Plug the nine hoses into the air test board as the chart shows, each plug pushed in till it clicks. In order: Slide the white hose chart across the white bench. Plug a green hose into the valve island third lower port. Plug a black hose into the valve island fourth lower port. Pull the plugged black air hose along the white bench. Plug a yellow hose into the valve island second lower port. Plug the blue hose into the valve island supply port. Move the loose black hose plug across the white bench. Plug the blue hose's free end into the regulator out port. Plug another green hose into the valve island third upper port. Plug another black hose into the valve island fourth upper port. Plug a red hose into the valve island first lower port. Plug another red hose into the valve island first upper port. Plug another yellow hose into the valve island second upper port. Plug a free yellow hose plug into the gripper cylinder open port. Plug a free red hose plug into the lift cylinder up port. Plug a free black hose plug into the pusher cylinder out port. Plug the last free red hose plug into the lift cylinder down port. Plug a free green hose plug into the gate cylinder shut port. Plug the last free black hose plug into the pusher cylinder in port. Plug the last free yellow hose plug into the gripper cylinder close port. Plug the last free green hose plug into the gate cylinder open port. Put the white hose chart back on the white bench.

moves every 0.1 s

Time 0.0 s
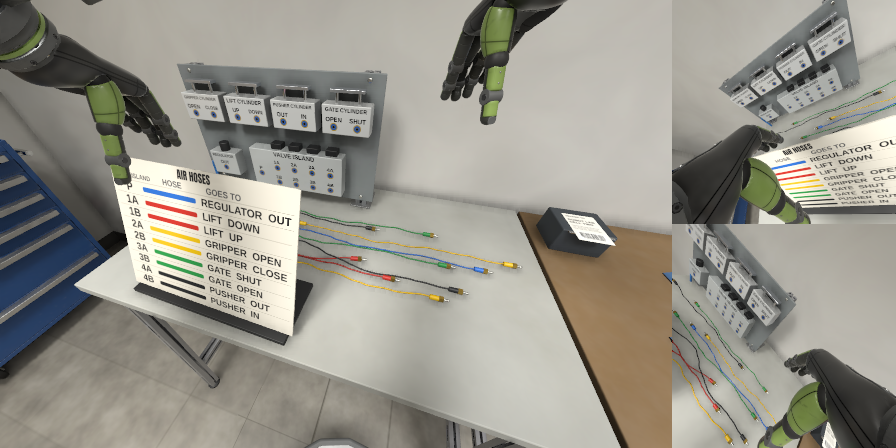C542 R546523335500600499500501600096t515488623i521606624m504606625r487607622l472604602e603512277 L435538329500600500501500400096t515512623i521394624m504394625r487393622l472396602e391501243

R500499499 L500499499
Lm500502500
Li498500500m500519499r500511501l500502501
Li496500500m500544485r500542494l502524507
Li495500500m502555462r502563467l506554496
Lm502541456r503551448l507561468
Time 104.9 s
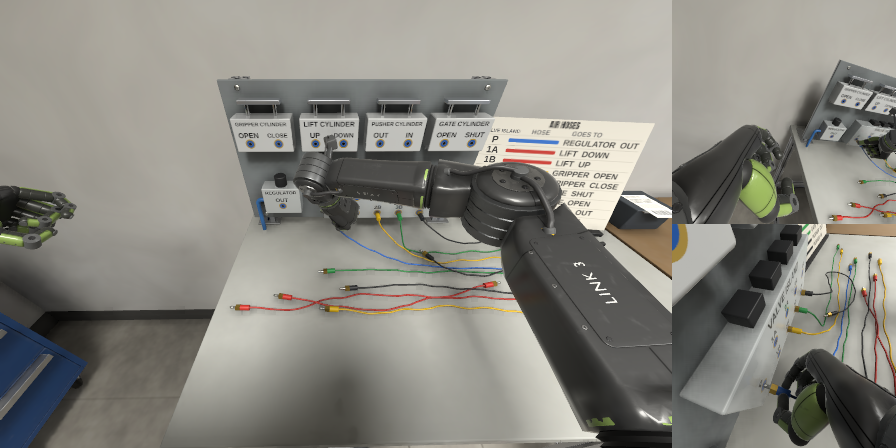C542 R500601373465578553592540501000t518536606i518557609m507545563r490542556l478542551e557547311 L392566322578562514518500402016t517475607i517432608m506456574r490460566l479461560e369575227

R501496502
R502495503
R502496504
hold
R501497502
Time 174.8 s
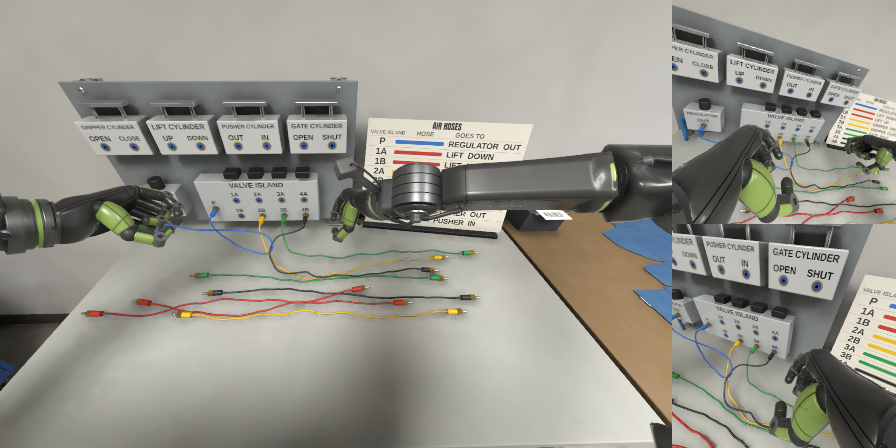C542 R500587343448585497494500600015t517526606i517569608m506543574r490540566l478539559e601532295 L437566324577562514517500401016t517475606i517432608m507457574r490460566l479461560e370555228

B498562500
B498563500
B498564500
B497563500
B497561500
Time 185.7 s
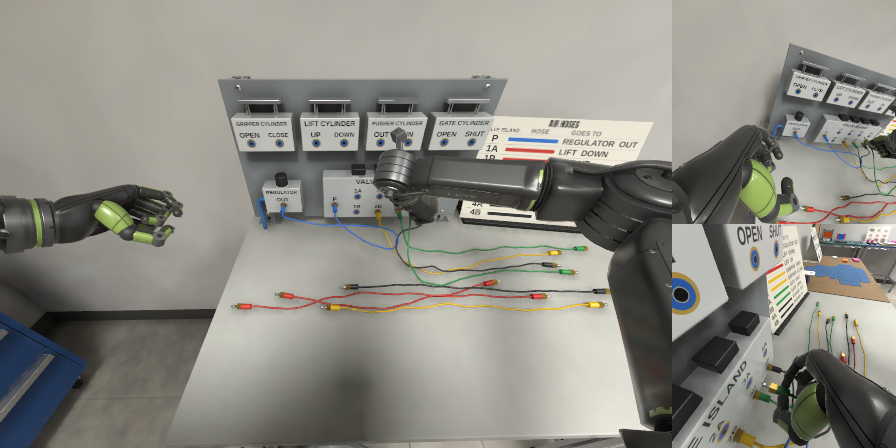C542 R547594369488584553599514500000t518536606i520557608m506545563r490543555l478542551e590542302 L438566323578561513517500401016t517475606i517432608m507457574r490460566l479461560e367555228

hold
hold
hold
R500501501
R500504503
R500505505
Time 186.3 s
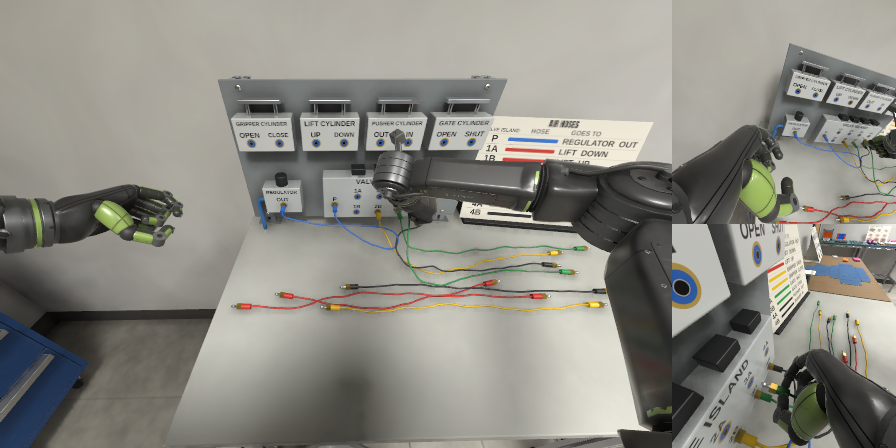C542 R547596370488584553599514500000t518536606i520557608m506545563r490543555l478542551e589543302 L438566324578562513517500401016t517475606i517432608m507457574r490460566l479461560e367555228

R499505506
R499503506
R501500506
R501499506
R501499505
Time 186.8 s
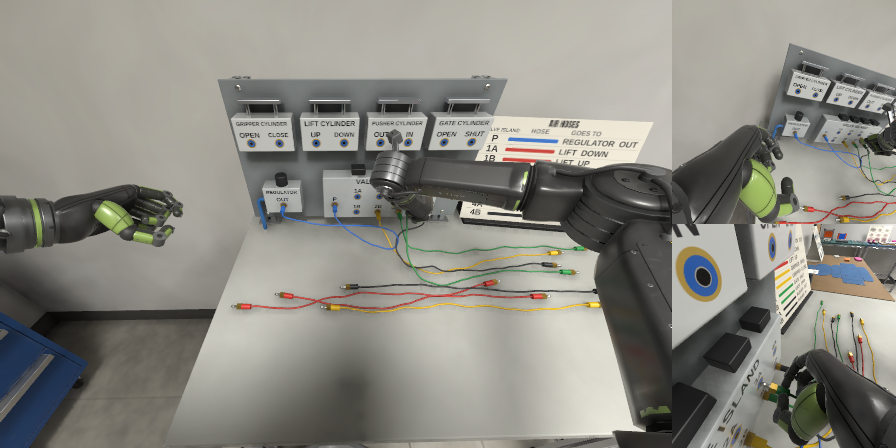C542 R547597374488584553599514500000t518536606i520557608m506545563r490543555l478542551e587544303 L438566323578562513517500401016t517475606i517432608m507457574r490460566l479461560e367555228

R500498504
R500497503
R501495502t503511494i501489493
R501493502t503514492i501487491
R501494502t504516491i502485490
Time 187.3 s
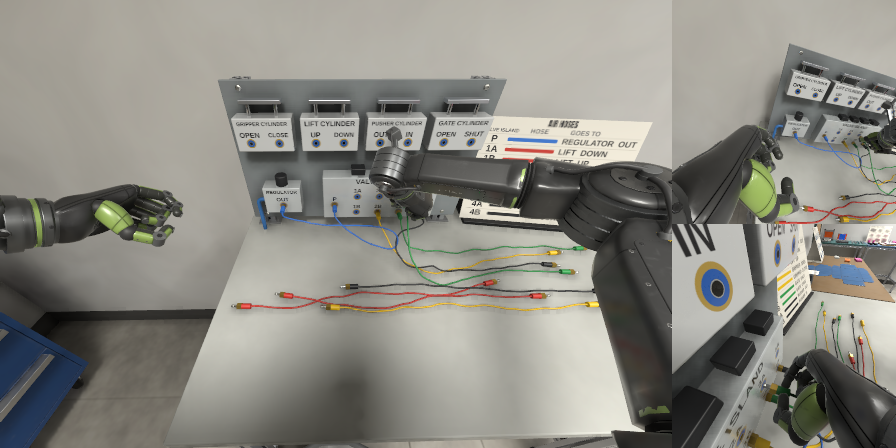C541 R547595375488584553599514500000t517536606i521558608m506545563r490543555l478542551e586544304 L437566324578562514517500401016t517475606i517432608m507457574r490460566l479461560e366555229

R500496503t504518489i503483488
Rt504520487i502481486
R501497502t505522485i504479484
Rt505522486i505479485
hold
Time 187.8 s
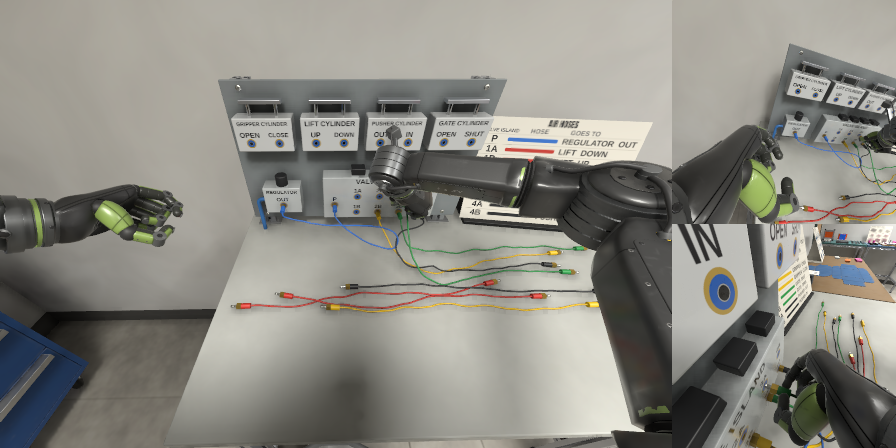C541 R547595375488584553599514500000t517537606i518557608m506545563r490543555l478542551e586544304 L437566324578561513517500401016t517475606i517432608m507457574r490460566l479461560e367555229

hold
hold
hold
R500498504
R499497507
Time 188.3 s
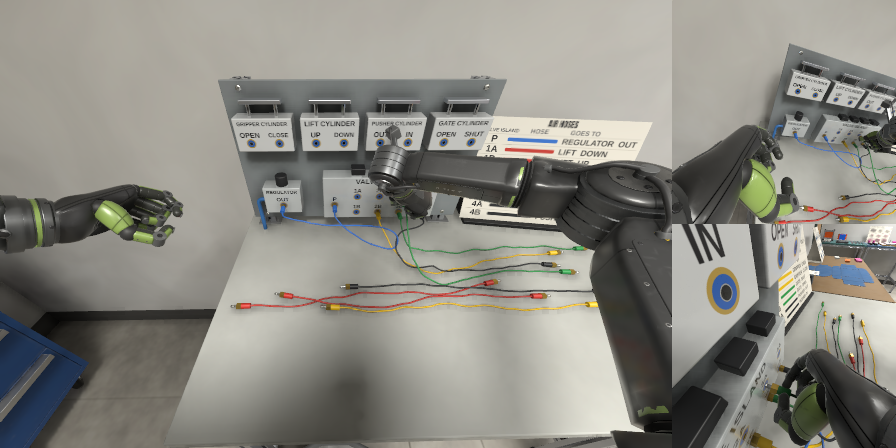C541 R546595376488584553599514500000t517537606i518558608m506545563r490543555l478542551e585544304 L437566324578562514517500401016t517475606i517432608m507457574r490460566l479461560e366555229

R498497509
R498497510
R497497512
R496497513t504521486
R497498512
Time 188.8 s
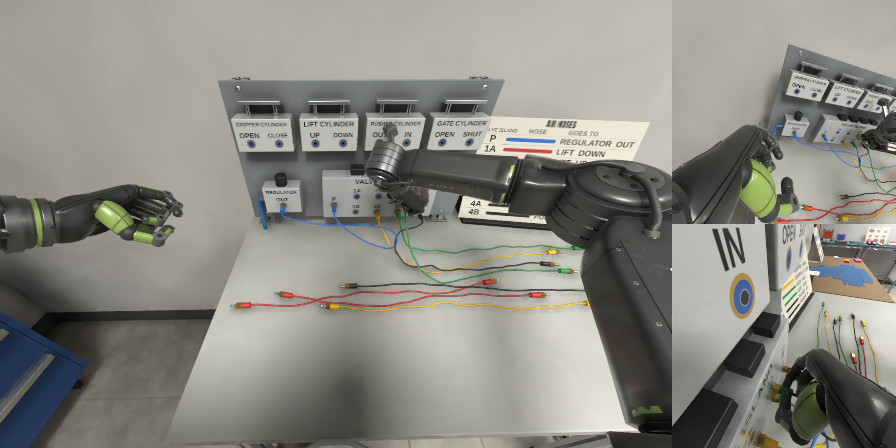C541 R545594379488584553599514499000t516538605i518559608m506545563r490543555l478542551e582544306 L437566324578562514517501401016t517475606i517432608m507457574r490460566l479461560e366555229

hold
hold
hold
hold
R498499504
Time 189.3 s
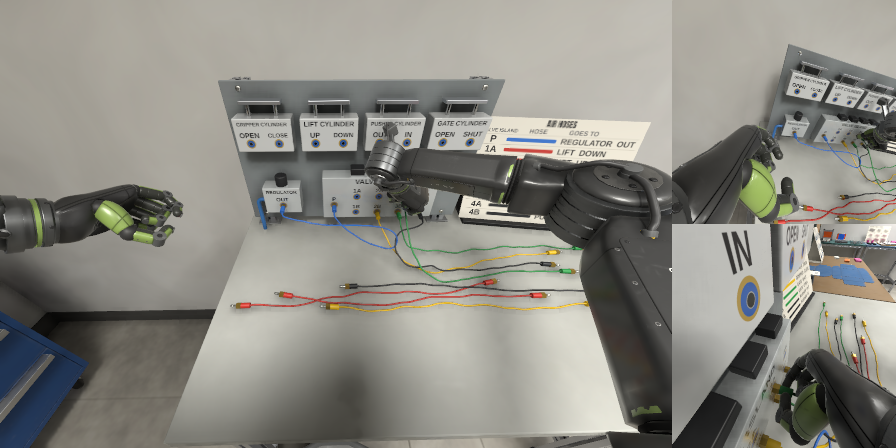C541 R545595379488584553599514499000t515538605i518559608m506545563r490543555l478542551e582544306 L437566324578562514517500401016t517475606i517432608m507457574r490460566l479461560e366555229

R500499501
R501499499
R501499497500499500500
R501499497
hold
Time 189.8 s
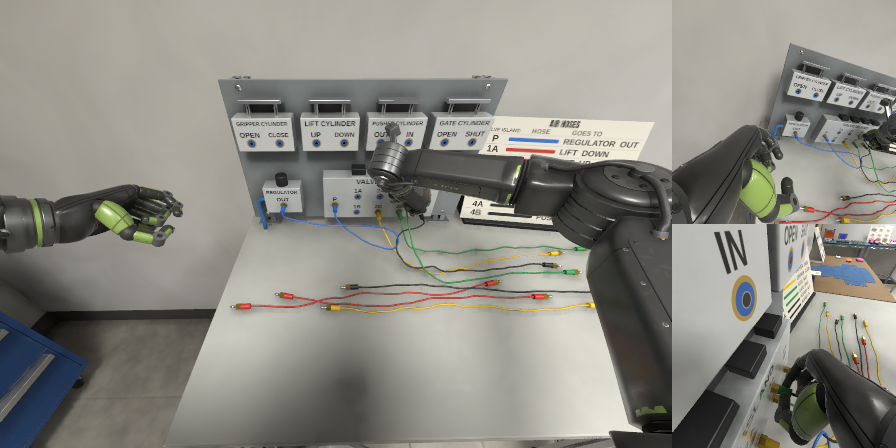C542 R546594377488584553599515500000t517538605i518558608m506545563r490543555l478542551e584543304 L437566324578562513517500401016t517475606i517432608m507457574r490460566l479461560e366555228

hold
hold
hold
hold
hold
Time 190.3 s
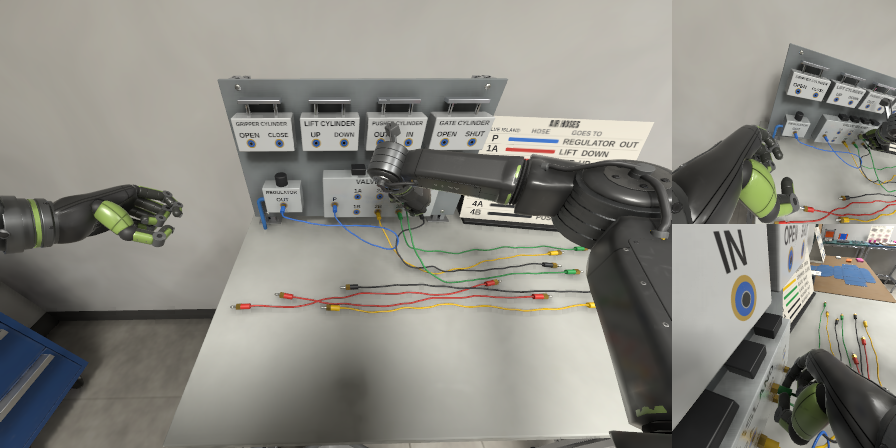C542 R546594377488584553599514500000t517538605i518558608m506545563r490543555l478542551e584543304 L438566323578562513517500401016t517475606i517432608m507457574r490460566l479461560e366555228

hold
hold
hold
Rt502511493i503488493
Rt499500500i500499500
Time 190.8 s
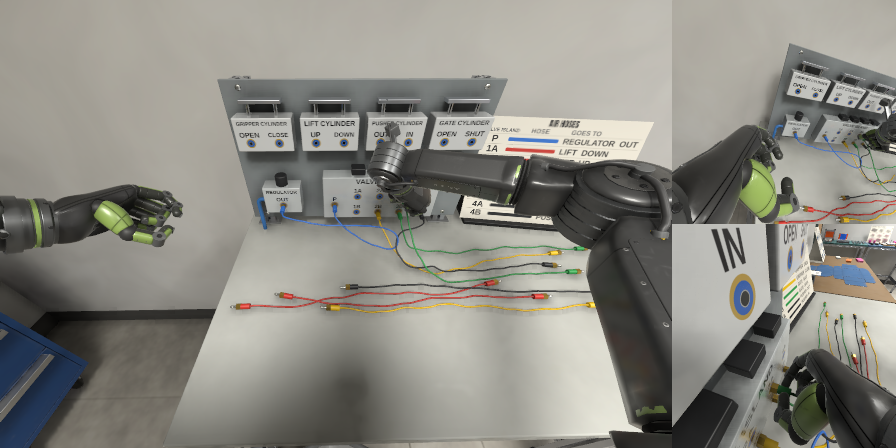C542 R546595377488584553599514500000t518537605i521559609m506545563r490543555l478542551e584543304 L438566323578562513517500401016t517475606i517432608m507457574r490460566l479461560e366555228

R501499498t499498500i499502500
Rt499495501i497503499
Rt499489500i498510499m500499503r500499502l500499501
Rt500489500i498510498m500499506r500498506l501497503
Rt500494500i498506499r500499504l501498505
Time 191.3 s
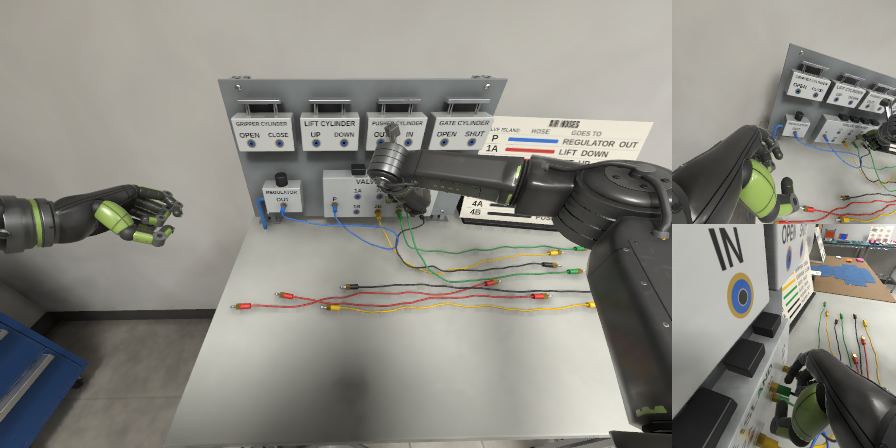C542 R546595377488584553599514500016t516526606i517569607m506544567r490541559l478539553e585544304 L438566323578561513517500401016t517475606i517432608m507457574r490460566l479461560e367555228

Rm500500506r500497504
R502497499i500499500m500500505r500499505
R502494498m500499505l500500502
R502489494500498500500i500499500
R503484487500494499500r500500502l500500502
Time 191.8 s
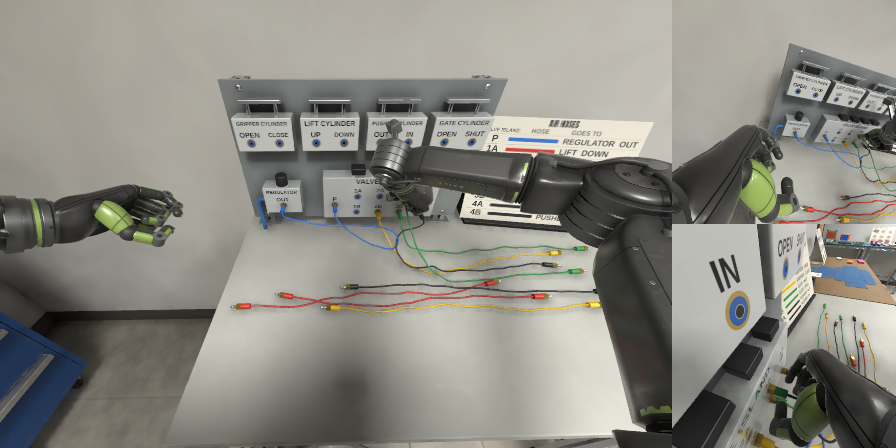C542 R546592375487584553599514503015t517526606i517569607m506543574r490540565l478539557e586542304 L438566323578561513517500401016t517475606i517432608m507457574r490460566l479461560e367555228

R502479478500488499500
R500478468500482499500l501500502
R493479462500478498500
R484484459500475498500
R475491460501474498500
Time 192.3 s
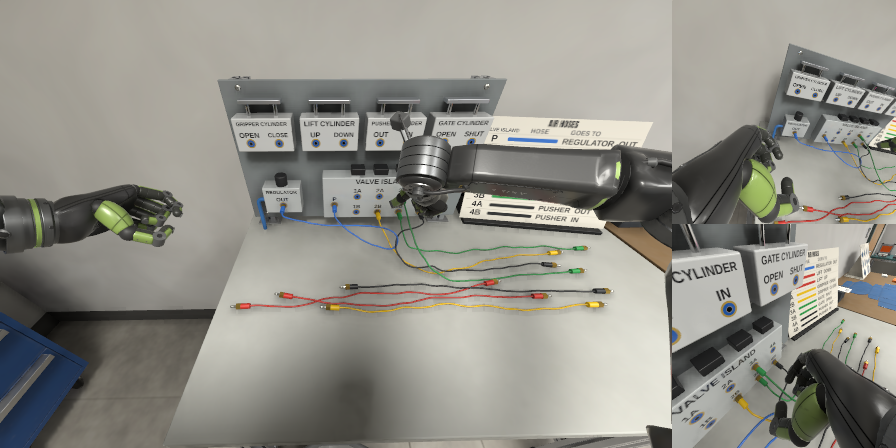C541 R541582357470584545591511540015t517526606i517568607m506543574r490540566l479539559e599536295 L437566324578561514517500401016t517475606i517432608m507457574r490460566l479461560e366555228

R469498463501474498500
R468508466501473498500e506499495
R470519469501473498500
R473528471501473498500
R475536473501473498500
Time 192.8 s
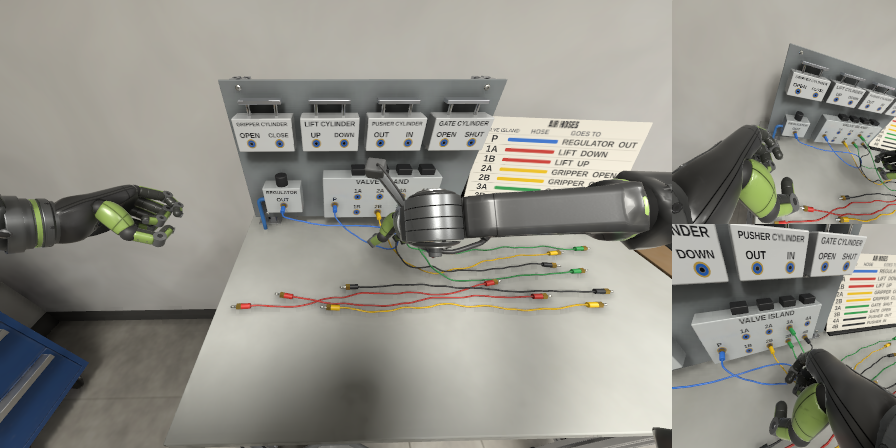C541 R523592339455585528560506580015t517526606i517568607m506543574r490540566l479539559e603539293 L437566324578561513517500401016t517475606i517432608m507457574r490460566l479461560e367555228

R477539476502473499500
R480539479502474499500
R485537484502474499500
R491535491502474499500
R496531496502476500500e512515491
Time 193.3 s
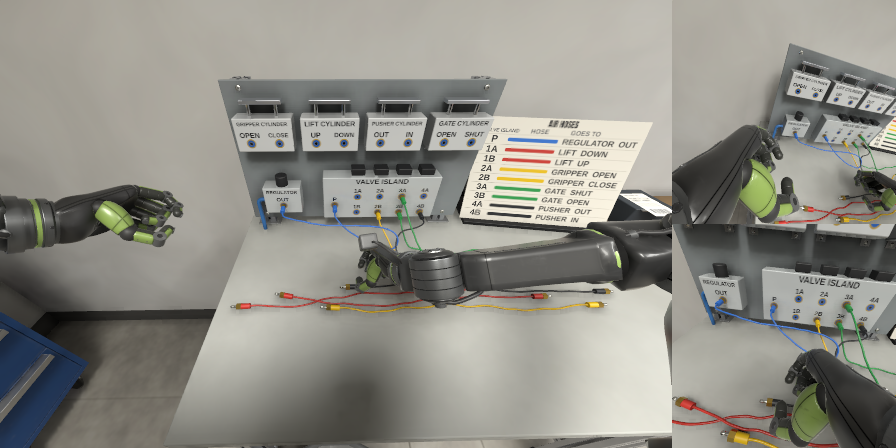C542 R513612329449586506515502599015t517526606i517568607m506543574r490540566l479539559e607551292 L437566324578562513517500401016t517475606i517432608m507457574r490460566l479461560e367555228

R500525499502479500500e509508492
R502516501502485500500
R503507501
R502501500
hold
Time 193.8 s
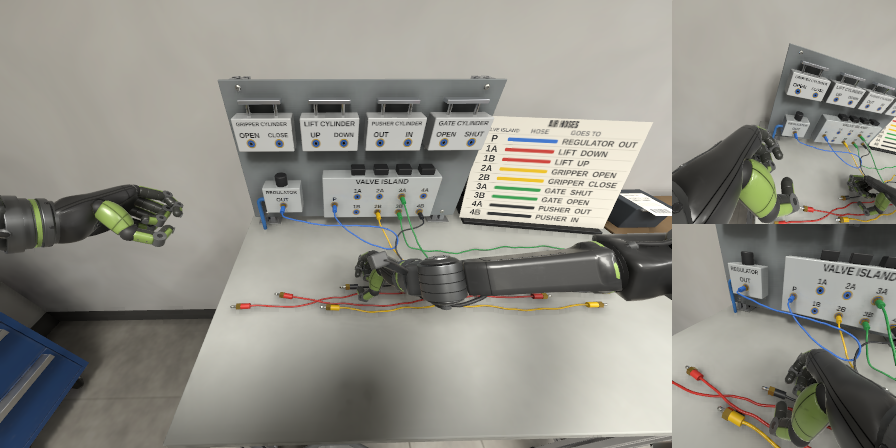C542 R513618329448585499497500600015t517526606i517568607m506543574r490540566l479539559e610554289 L437566324578562513517500401016t517475606i517432608m507457574r490460566l479461560e366555228

hold
hold
hold
hold
hold
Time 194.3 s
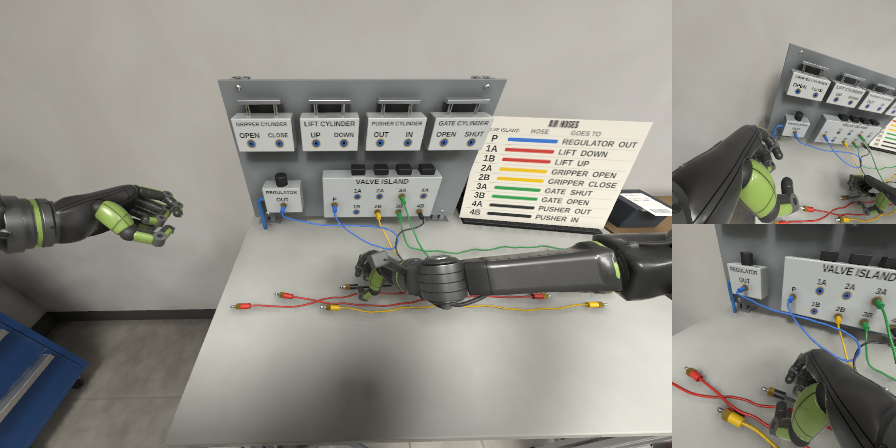C542 R513618329448585499498500600015t517526606i517568607m506543574r490540566l479539559e610554289 L437566324578562513517500401016t517475606i517432608m507457574r490460566l479461560e366555228

hold
hold
hold
hold
R500501501
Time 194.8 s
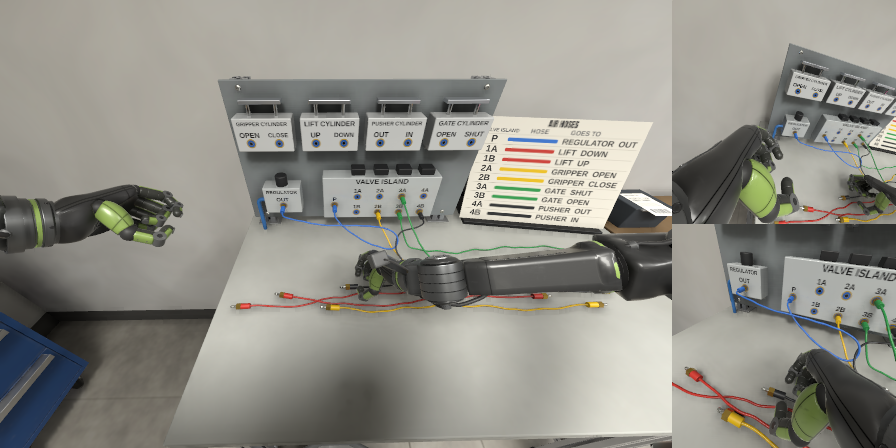C542 R513618329448585499498500600015t517526606i517568607m506543574r490540566l479539559e610554289 L437566324578562513517500401016t517475606i517432608m507457574r490460566l479461560e366555228

R499503502500499500500
R498503502
R498503502
R498503502500499500500
R499504502
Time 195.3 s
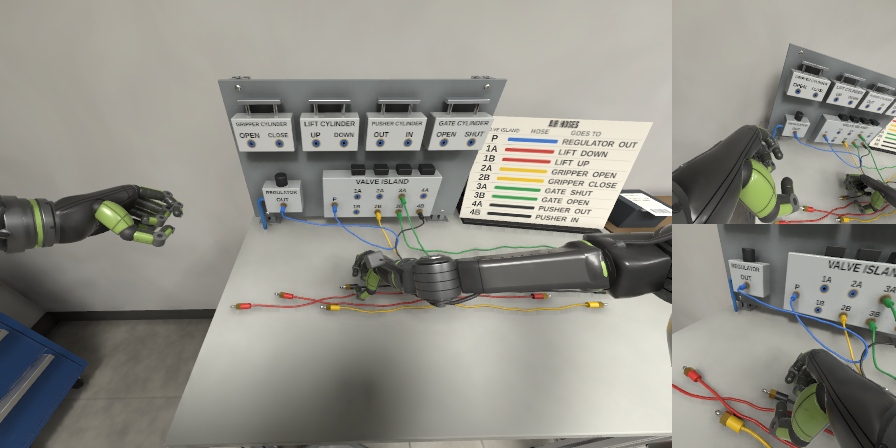C542 R512620331448585498496500600015t517526606i517568607m506543574r490540566l479539559e609555290 L437566324578562513517500401016t517475606i517432608m507457574r490460566l479461560e366555228

R499504502
R499503502
R500503501
R501504500
R501504499
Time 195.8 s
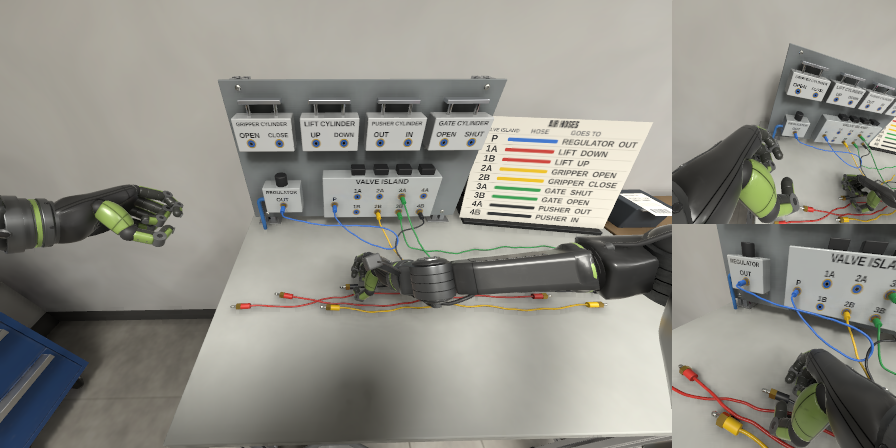C542 R512623332448585498496500600015t517526606i517568607m506543574r490540566l479539559e608557291 L437566324578562513517500401016t517475606i517432608m507457574r490460566l479461560e366555228

R501504499
R501504499
R501504499
R501504500
R501505500
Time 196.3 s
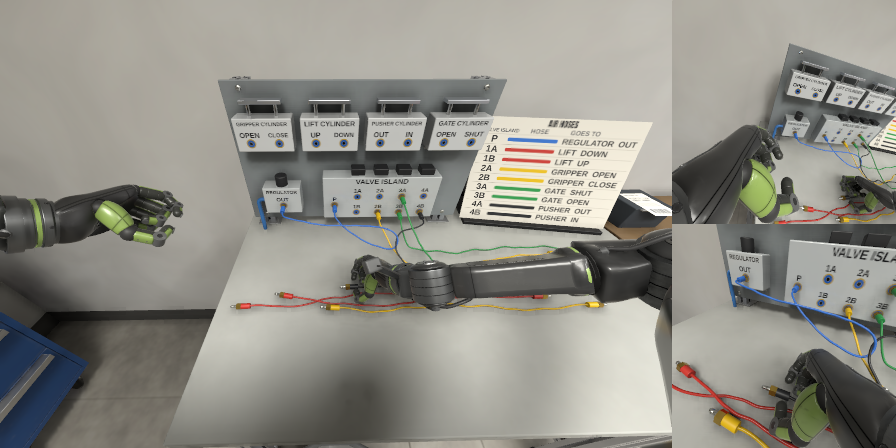C541 R512625332448585498496500600015t517526606i517568607m506543574r490540566l479539559e608558292 L437566324578562513517500401016t517475606i517432608m507457574r490460566l479461560e366555229

R501499499
hold
R500499500t500499501
hold
hold
hold
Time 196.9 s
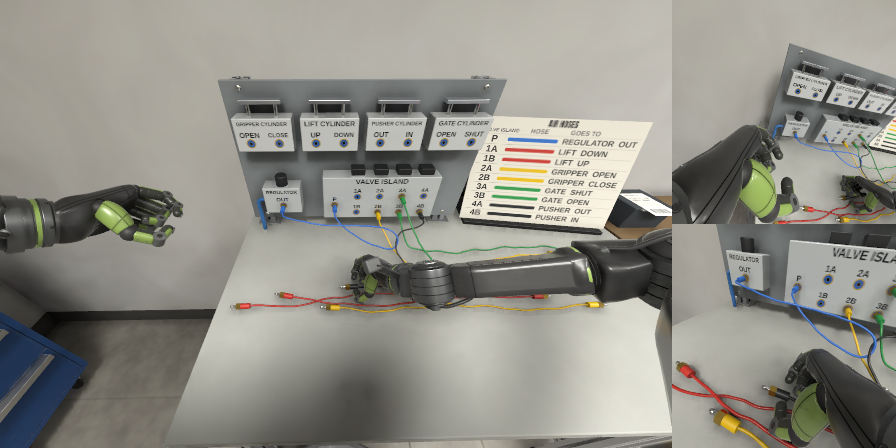C542 R512625332448585498496500600015t517526606i517568607m506543574r490540566l479539559e608558291 L437566324578562513517500401016t517475606i517432608m507457574r490460566l479461560e366555228

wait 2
R500503499t500504500i500496500
R500505499t500505500
R500505499i500495500
Rt500501500i501498499
Rt500508498i501492496m500500498r500501498l500500498
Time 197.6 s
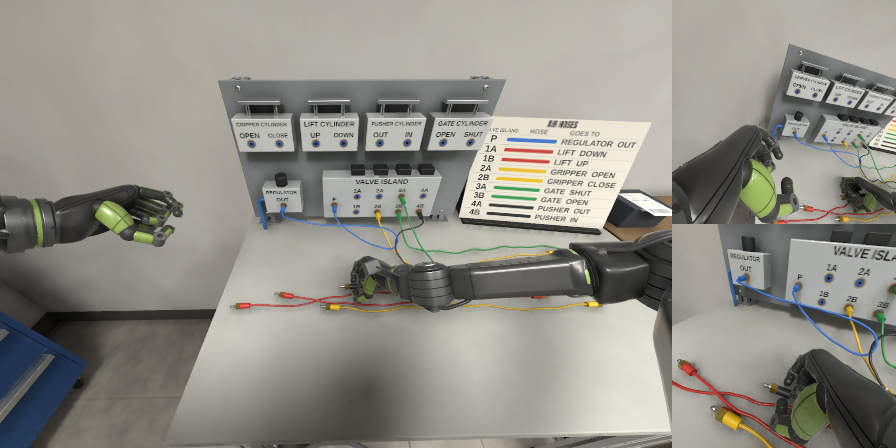C541 R511625332448585498496500600009t518530605i518564607m506543574r490540566l479539559e608559292 L437566324578562514517500401016t517475606i517432608m507457574r490460566l479461560e366555229

R501503501t500502500i501495498m500500499r500501500l500500499
Rt500510497i502489495m500500498r500501498l500500498
Rt499502501i500498501m500500501r499500500l500500501
Rt498498503i499503503m500500502r500500501l500500502
Rt500506499i501495499m500501500r500499500l500500501
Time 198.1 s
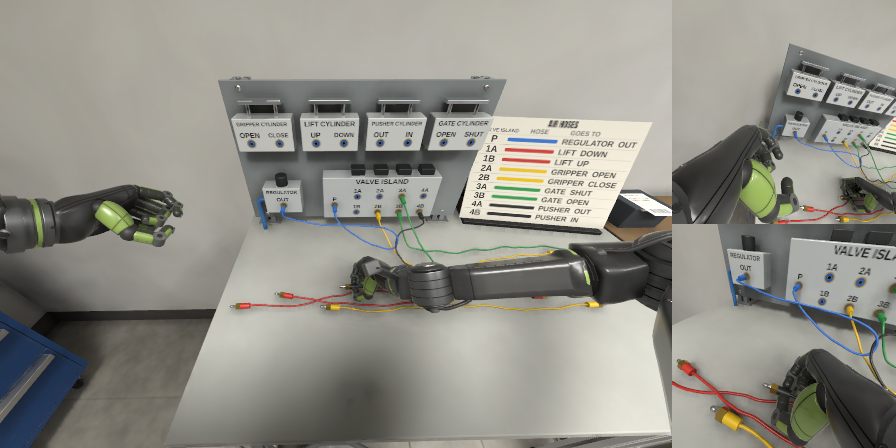C541 R511626332448585498496500600002t519534604i519558606m506543573r490540565l479539559e608559292 L437566324578562514517500401016t517475606i517432608m507457574r490460566l479461560e366555229

Rt501515494i503486493m500500497r500500497l500501498
Rt501521489i504480487r500500497l501500497
Rt502520489i505480487m500500497r500500497l501501497
Rt502521488m500500497r500500497l501501498
Ri505479486m500500497l500500498
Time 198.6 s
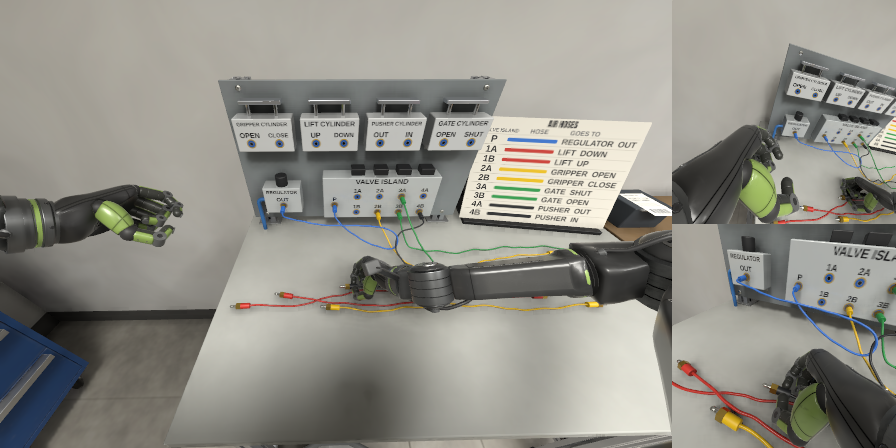C541 R511625332448585498496500600000t519535605i518557607m506543569r490540561l479540556e608559292 L437566324578562514517500401016t517475606i517432608m507457574r490460566l479461560e366555229

Rm500500497r500500497l500500498
Rt502522487i505479485m500500497l500500498
Ri505479485m500500497r500501497l500501498
hold
R501501501m500501498l500501498
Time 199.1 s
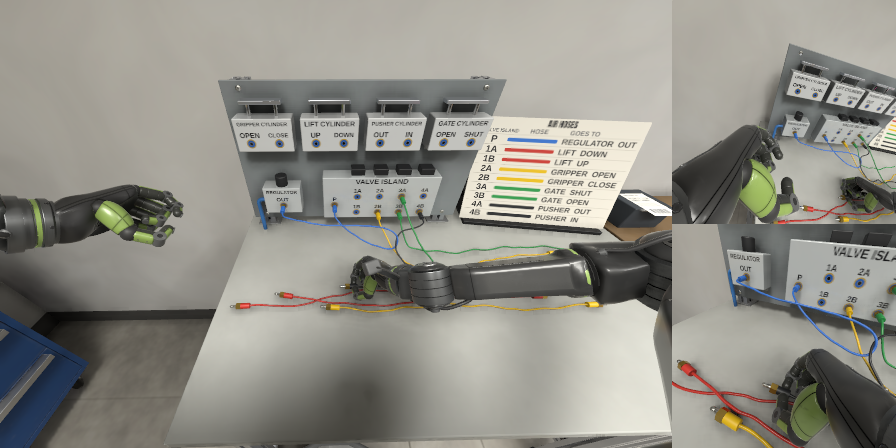C541 R512625332448585498496500600000t519536605i518557608m506543565r490541557l478541553e608559292 L437566324578562514517500401016t517475606i517432608m507457574r490460566l479461560e366555229

R501498501500501500500r499501499
R501490501500503500500
R501479501500506501500t502523485i505478484m500501499r500501499
R504467501499512501500
R508458502499517501500e498477500
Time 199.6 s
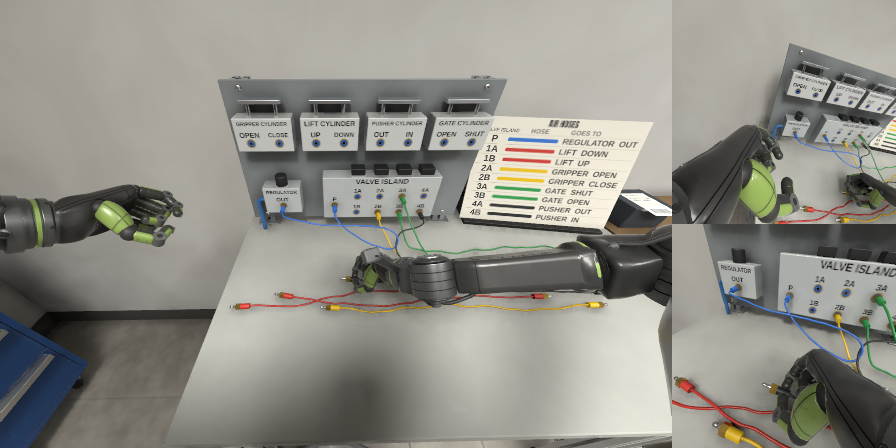C542 R512617332447585503506501600000t518536606i518557609m506545563r490542556l478541551e608555291 L437566324578562513517500401016t517475606i517432608m507457574r490460566l479461560e366555228

R515454505498521500500
R523453509498523501500
R531455514498524501500
R536458516498525501500
R539461517498525501500e508479488
